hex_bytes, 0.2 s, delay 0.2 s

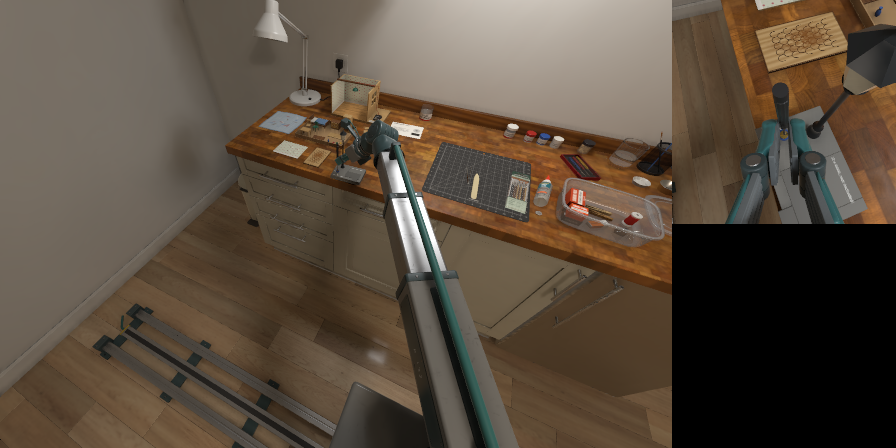R 18 587 812, -51 71 48, 66 -4 75, 6. Camera 665, 0 76 65, 100 0 0

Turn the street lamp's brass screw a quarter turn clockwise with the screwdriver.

7FC7E580B6C87FD943FFF
